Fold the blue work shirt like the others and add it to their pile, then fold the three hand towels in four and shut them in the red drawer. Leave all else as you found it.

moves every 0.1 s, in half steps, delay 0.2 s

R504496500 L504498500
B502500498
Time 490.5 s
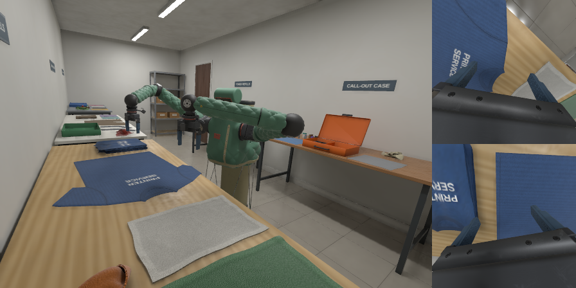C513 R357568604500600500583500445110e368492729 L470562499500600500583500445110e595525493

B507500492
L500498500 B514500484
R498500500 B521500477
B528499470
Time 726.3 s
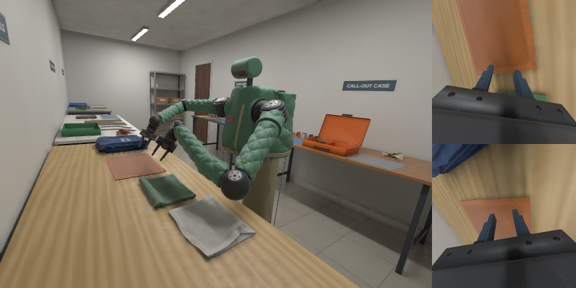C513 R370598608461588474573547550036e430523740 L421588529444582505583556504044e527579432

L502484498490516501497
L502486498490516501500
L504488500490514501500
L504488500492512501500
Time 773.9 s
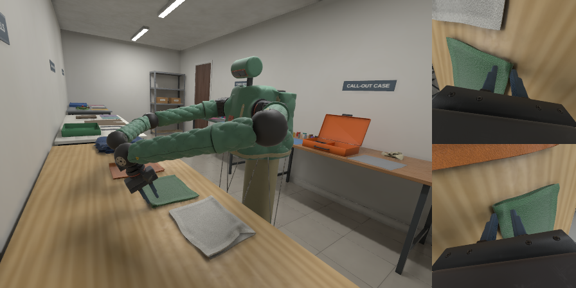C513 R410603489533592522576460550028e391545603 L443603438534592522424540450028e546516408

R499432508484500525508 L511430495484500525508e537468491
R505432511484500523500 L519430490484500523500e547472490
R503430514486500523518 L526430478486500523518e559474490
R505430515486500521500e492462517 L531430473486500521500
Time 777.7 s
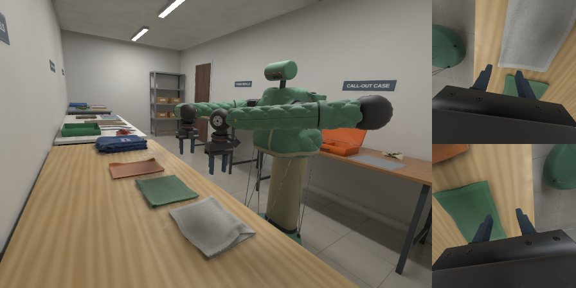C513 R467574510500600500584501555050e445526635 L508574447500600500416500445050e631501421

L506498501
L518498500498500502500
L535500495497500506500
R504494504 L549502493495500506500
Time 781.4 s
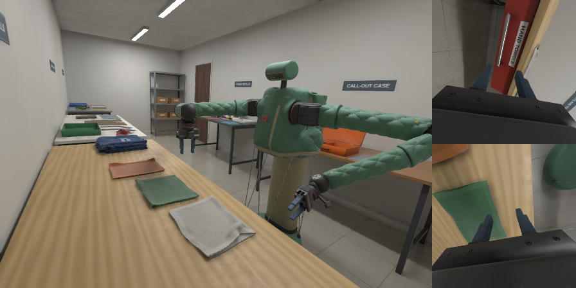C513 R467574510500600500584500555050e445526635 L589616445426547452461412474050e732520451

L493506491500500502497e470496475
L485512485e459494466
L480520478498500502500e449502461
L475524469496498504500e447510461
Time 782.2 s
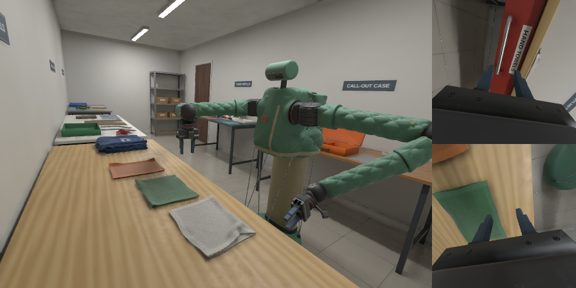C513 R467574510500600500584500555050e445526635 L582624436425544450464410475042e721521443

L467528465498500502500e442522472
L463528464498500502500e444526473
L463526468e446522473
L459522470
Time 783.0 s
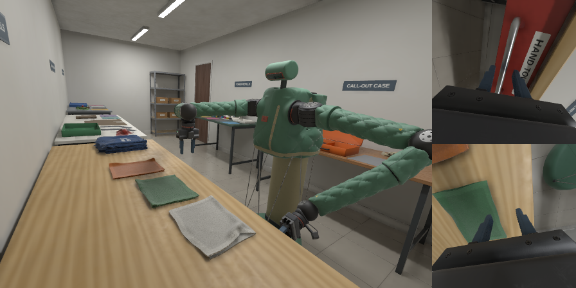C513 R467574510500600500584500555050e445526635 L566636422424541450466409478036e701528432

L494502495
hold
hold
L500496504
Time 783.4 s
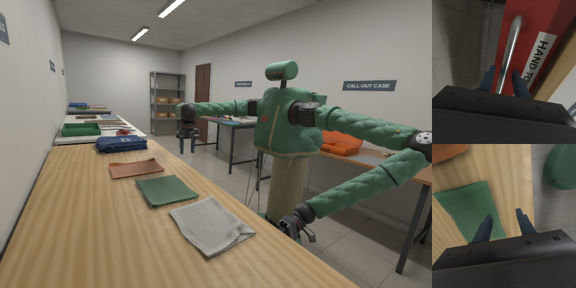C513 R467574510500600500584501555050e445526635 L564638419424541450466409478036e697529430

hold
L502498504500500500494
L507498507
L509498507500500500482
hold
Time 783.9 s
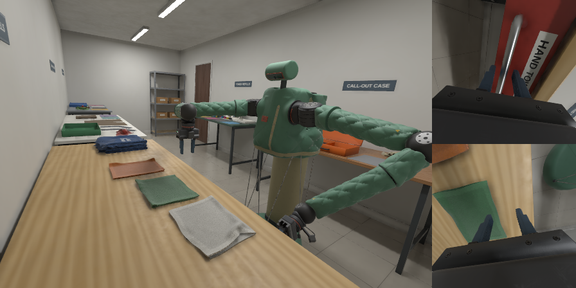C513 R467574510500600500584500555050e445526635 L563638420424541450466409478036e697529430

hold
hold
L500496502500500500482
hold
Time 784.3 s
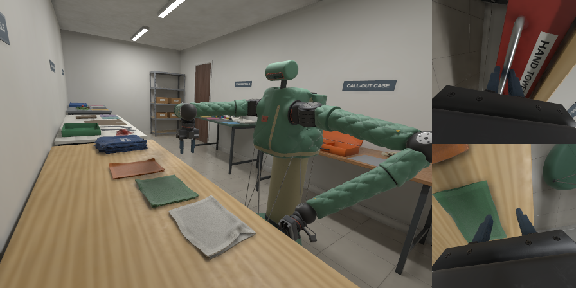C513 R467574510500600500584501555050e445526635 L565638420424541450466409477018e697529430

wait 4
L506500505
L507500507
L513500509
L519500514
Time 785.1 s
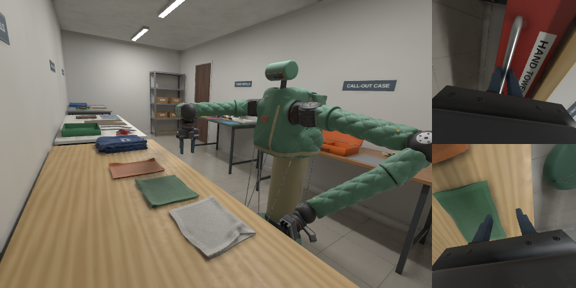C513 R467574510500600500584500555050e445526635 L564638420424541450466409477014e697529430

L526500521
L532500523
L534500525
L534500523
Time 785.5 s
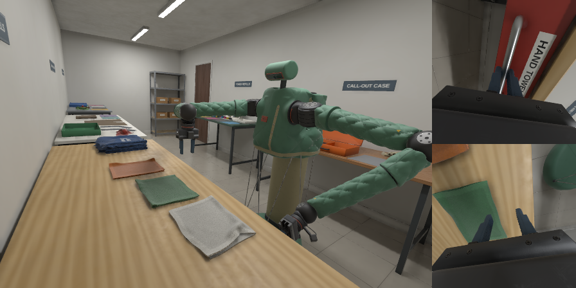C513 R467574510500600500584500555050e445526635 L565638421424540450467408478014e699529431

L532500523
L532500523
L532500523
L534500523
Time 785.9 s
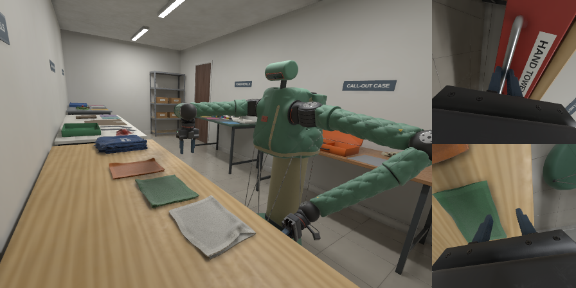C513 R467574510500600500584500555050e445526635 L570638424423540450467408478014e702528432

L532500523
L528500521
L525500516
L519500514
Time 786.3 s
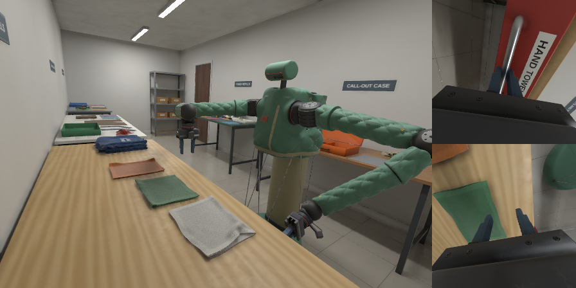C513 R467574510500600500584500555050e445526635 L574638427423540450467408478014e705528434

L517500512
hold
hold
hold
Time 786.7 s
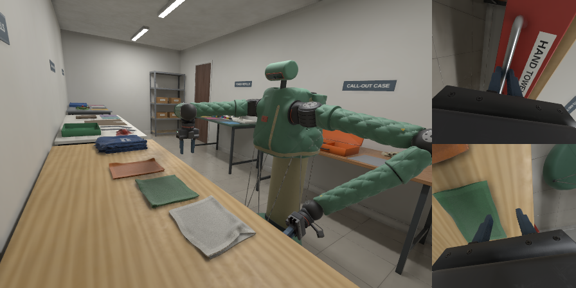C513 R467574510500600500584500555050e445526635 L576638428423540450467408478014e706527434

L517500512
L521500514
L526500519
L534500523
L542500528
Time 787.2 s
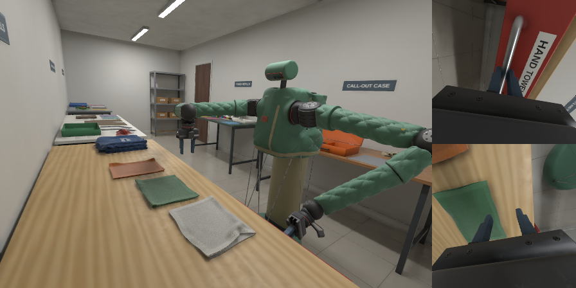C513 R467574510500600500584500555050e445526635 L577638428423540450467408478014e706527434

L545500532
L547500533
L549500535
L549500535
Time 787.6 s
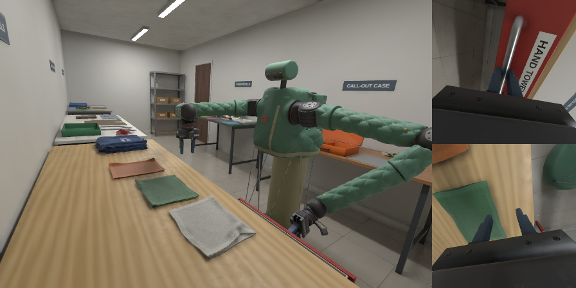C513 R467574510500600500584500555050e445526635 L582638432423540450467408478014e710526436

L549500535
L549500535
L549500535
L549500535
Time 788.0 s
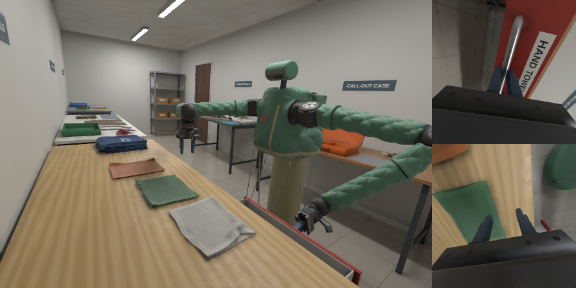C513 R467574510500600500584500555050e445526635 L590638437423540450467408478014e714524439

L551500535
L549500535
L549500535
L549500533
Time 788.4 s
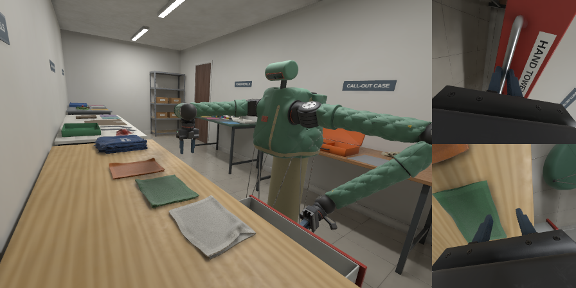C513 R467574510500600500584500555050e445526635 L598638443423540450467408478014e719522441

L549500533
L549500535
L549500535
L549500535
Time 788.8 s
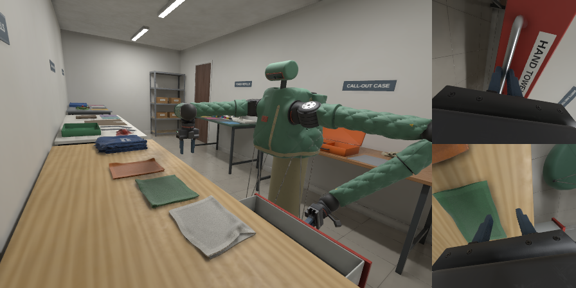C513 R467574510500600500584500555050e445526635 L606638448423540450467408478014e722519443

L547500533
L542500528
L534500523
L528500521
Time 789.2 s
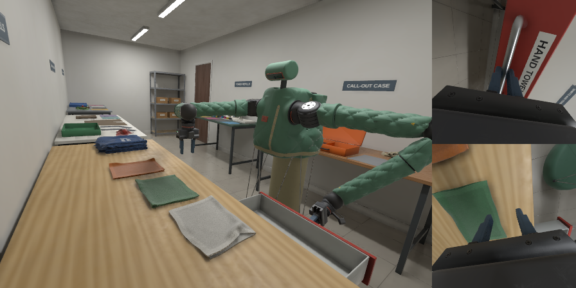C513 R467574510500600500584500555050e445526635 L613638452423540450467408478014e725517445

L525500516
hold
hold
hold
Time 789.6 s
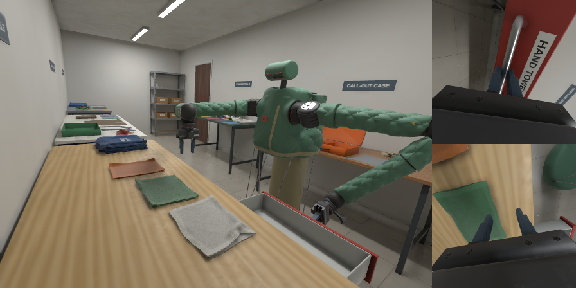C513 R467574510500600500584500555050e445526635 L616638455423540450467408478014e726516446

L515500511
L517500514
L523500516
L526500519
L528500521
L528500521
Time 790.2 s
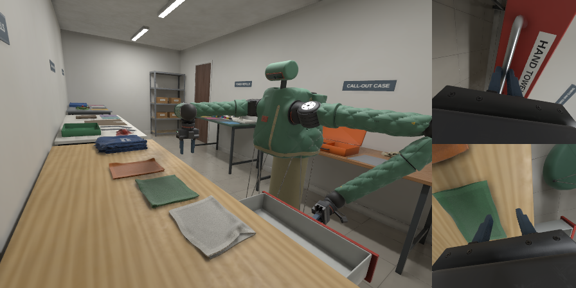C513 R467574510500600500584500555050e445526635 L617638455423540450467408478014e727516447

Re501504490 L528500521e496494498
L528500521e494494495
L530500521e494492497
L528500521
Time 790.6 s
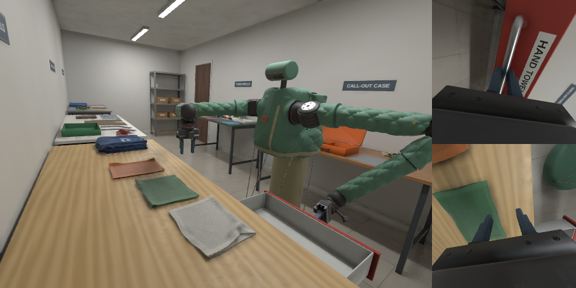C513 R467574510500600500584501555050e445526635 L621638457423540450467408478014e727515447

L528500521
L528500519
L523500516
L519500514
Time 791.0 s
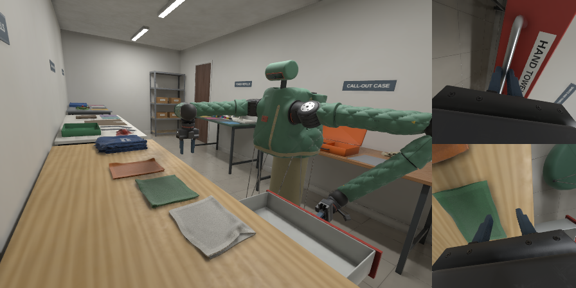C513 R467574510500600500584500555050e445525635 L624638460423540450467408478014e727513447

hold
hold
hold
L515500511
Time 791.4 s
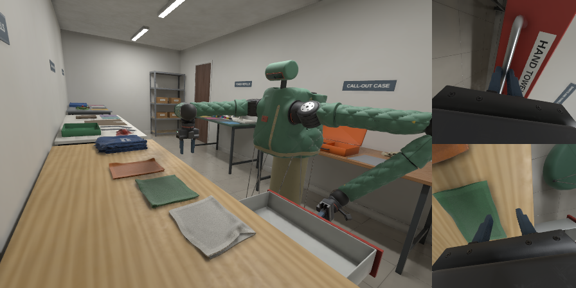C513 R467574510500600500584500555050e445525635 L626638461423540450467408478014e727513447

L519500514
L523500516
L526500519
L528500521
L530500521
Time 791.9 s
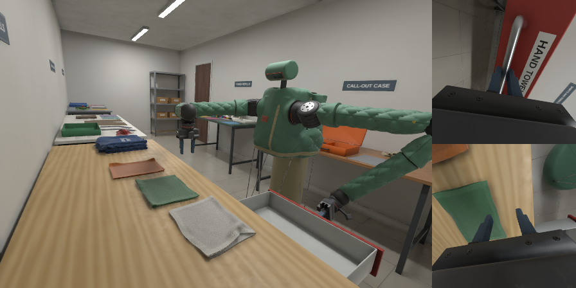C513 R467574510500600500584500555050e445525635 L627638462423540450467408478014e727513447

L528500521
L528500521
L528500521
L528500521
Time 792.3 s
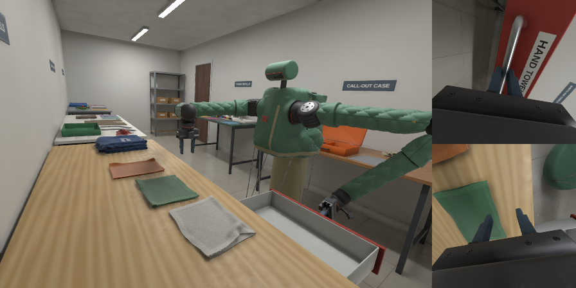C513 R467574510500600500584500555050e445525635 L630638464423540450467408478014e728512447

L528500519
L526500519
L523500516
L519500514e494500497
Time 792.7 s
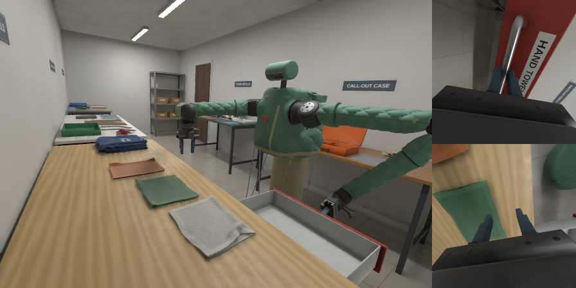C513 R467574510500600500584500555050e445525635 L633638466423540450467408478014e728511448

Le490500495
hold
hold
hold
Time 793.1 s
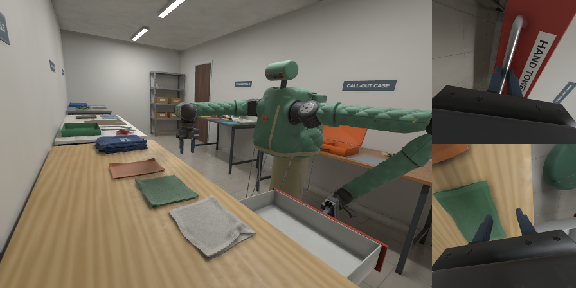C513 R467574510500600500584500555050e445525635 L635638467423540450467408478014e727511447

L505500507500500498500
L500498502500500500524
L498498502
hold
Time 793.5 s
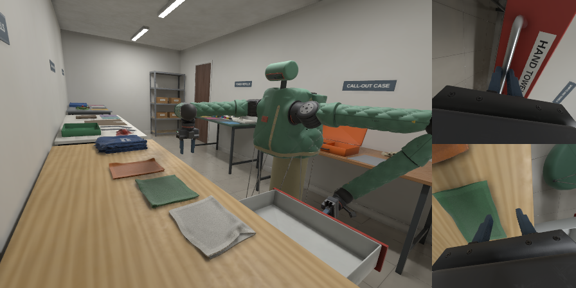C513 R467574510500600500584501555050e445526635 L635638467423540450467408478014e727511447

hold
L500496502
L508492503
L516486505500500498500
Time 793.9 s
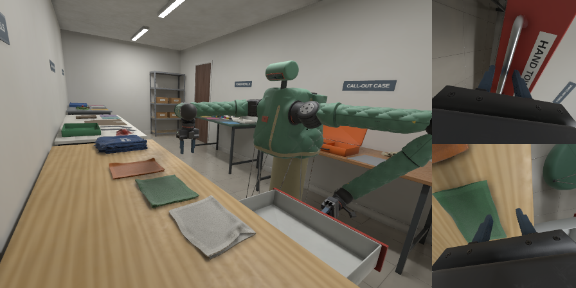C513 R467574510500600500584500555050e445526634 L635638467423540450467408478038e727511447

L530476505502500496500
L540464502505500494506
L543452492507500489500e545414551
L540440482512500483509
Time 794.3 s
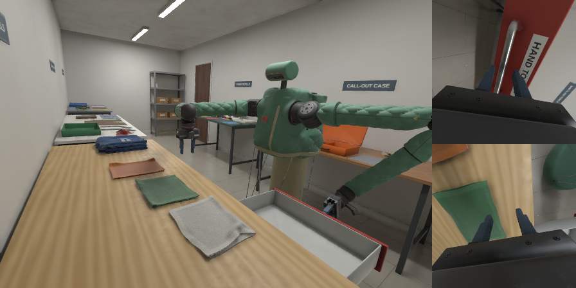C513 R467574510500600500584500555050e445526635 L638635467424541450466409477038e729507449

L535432471514500477500
L527432466516500475503
L516432461516498475500
L506436460518496476500
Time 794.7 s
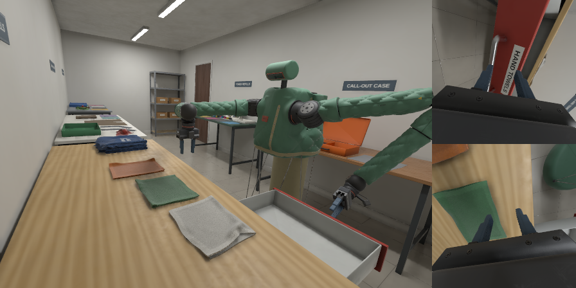C513 R467574510500600500584501555050e445525635 L646624464430554454455416470047e739484462

L488444461520496478500
L474452459520494478504
L464458460520492478500e424428471
L459462464522490480500e415432464
